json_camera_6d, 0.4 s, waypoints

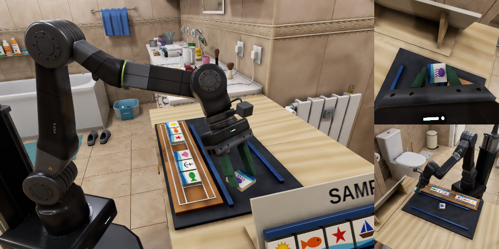R 124 117 516, 35 94 2, -80 31 -52, 47. Base. Camera 430, -6 -89 -45
{"arm": {"position": [0.124, 0.117, 0.516], "rotation": [0.492, -0.162, -0.856, -0.797, 0.313, -0.517], "gripper": 0.047}, "base": [0.000, 0.000, 0.000]}

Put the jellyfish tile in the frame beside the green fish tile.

{"arm": {"position": [0.105, 0.116, 0.519], "rotation": [0.759, -0.321, -0.567, -0.414, 0.435, -0.800], "gripper": 0.037}, "base": [0.000, 0.000, 0.000]}
